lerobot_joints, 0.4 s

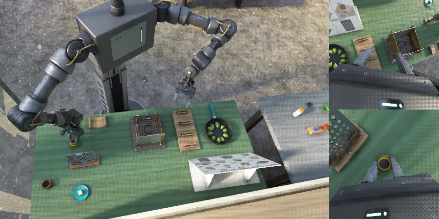R joints 36 68 -122 116 -1 -68 -14, 182 -488 51, 18 -39 -90, -90 -43 0, 37. L joints 87 40 -104 124 -43 -22 -77, 482 108 317, 29 -49 -82, -86 -51 0, 70. Torso joints 943. Base. Camera 838 -496 1460, -30 38 -87, 65 75 11
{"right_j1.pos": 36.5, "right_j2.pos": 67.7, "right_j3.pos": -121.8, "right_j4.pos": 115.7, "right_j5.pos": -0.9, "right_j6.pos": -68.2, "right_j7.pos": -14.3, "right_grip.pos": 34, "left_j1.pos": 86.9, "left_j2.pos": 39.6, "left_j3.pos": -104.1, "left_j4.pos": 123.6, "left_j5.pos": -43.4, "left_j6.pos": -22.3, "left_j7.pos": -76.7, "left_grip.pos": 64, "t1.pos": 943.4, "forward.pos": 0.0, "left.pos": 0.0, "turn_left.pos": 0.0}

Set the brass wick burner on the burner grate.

{"right_j1.pos": 39.7, "right_j2.pos": 70.9, "right_j3.pos": -122.0, "right_j4.pos": 122.7, "right_j5.pos": -1.0, "right_j6.pos": -71.3, "right_j7.pos": -20.5, "right_grip.pos": 25, "left_j1.pos": 86.9, "left_j2.pos": 39.7, "left_j3.pos": -104.1, "left_j4.pos": 123.6, "left_j5.pos": -43.3, "left_j6.pos": -22.3, "left_j7.pos": -76.8, "left_grip.pos": 64, "t1.pos": 943.4, "forward.pos": -0.2, "left.pos": 0.0, "turn_left.pos": 0.0}
